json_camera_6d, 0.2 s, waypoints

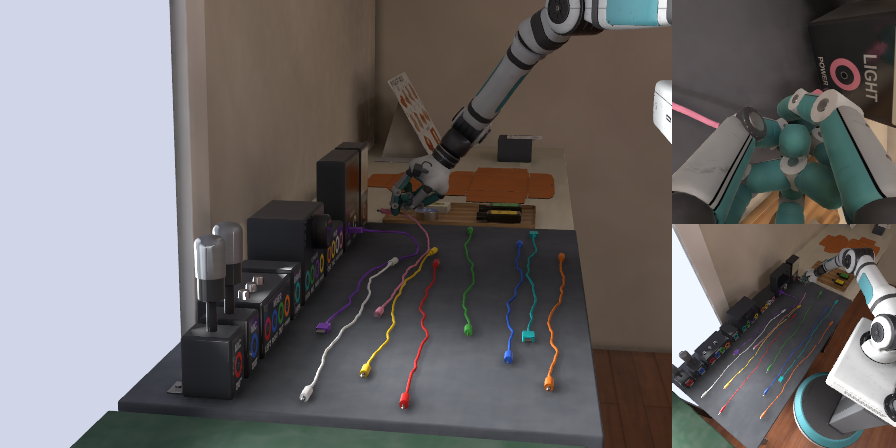R 142 -27 2353, -61 74 28, -6 -39 92, 12, tips 0 13 126, 9 -6 144, 4 10 145, 15 -10 105, 22 8 81. Base. Camera 519, 0 -98 -21
{"arm": {"position": [0.142, -0.027, 2.353], "rotation": [-0.794, -0.539, -0.282, -0.058, -0.394, 0.917], "gripper": 0.012, "thumb": [0.000, 0.013, 0.126], "index": [0.009, -0.006, 0.144], "middle": [0.004, 0.010, 0.145], "ring": [0.015, -0.010, 0.105], "little": [0.022, 0.008, 0.081]}, "base": [0.000, 0.000, 0.000]}

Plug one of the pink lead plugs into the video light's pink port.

{"arm": {"position": [0.141, -0.027, 2.354], "rotation": [-0.795, -0.535, -0.284, -0.061, -0.395, 0.917], "gripper": 0.020, "thumb": [0.000, 0.028, 0.100], "index": [0.003, 0.001, 0.140], "middle": [0.003, 0.001, 0.140], "ring": [0.012, -0.017, 0.093], "little": [0.020, 0.006, 0.093]}, "base": [0.000, 0.000, 0.000]}
